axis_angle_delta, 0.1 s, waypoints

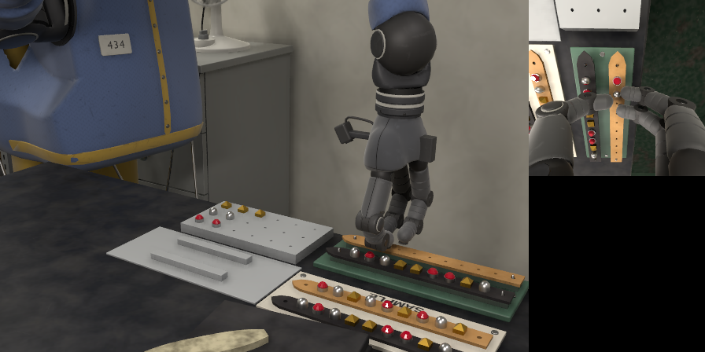R 875 -112 28, 0 0 -100, -14 99 0, 7, tips 0 -17 159, 15 15 161, -15 10 159. Base. Camera 1312 -801 396, -66 68 -32, 72 70 0

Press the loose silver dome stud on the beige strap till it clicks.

position: 0.0 0.0 0.0; rotation: 0.00 -0.16 0.99 0.9; gripper: 1.3; thumb: 0.0 -0.3 0.0; index: 0.0 0.3 0.0; middle: 0.0 0.6 0.1
base: 0.0 0.0 0.0
